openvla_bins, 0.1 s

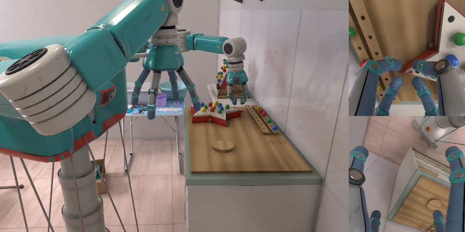R -21 -29 609, 2 93 36, 33 -34 88, 126, tips 0 -73 123, 72 0 123, 0 72 123, -72 0 123. L 258 -61 1124, 15 94 32, -84 29 -46, 25, tips 0 19 123, 19 0 123, 0 -19 123, -19 0 123. Base. Camera 436, -2 -93 -36

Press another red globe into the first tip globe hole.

128 128 128 128 128 128 255 128 128 128 128 128 128 128 128 128 128 128 128 145 127 134 128 118 123 51 128 128 128 128 128 128 128 128 128 128 128 128 128 128 128
